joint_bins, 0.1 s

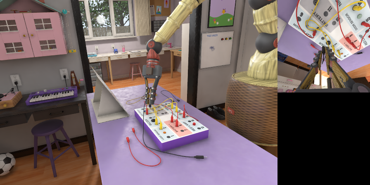R joints 5 20 38 80 36 38 -92, 681 44 150, 18 35 -92, -86 50 2, 11. Torso joints 262. Base. Camera 799 846 490, -8 -94 -34, -99 10 -6

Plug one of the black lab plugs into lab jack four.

128 130 131 127 132 125 125 11 128 128 128 128
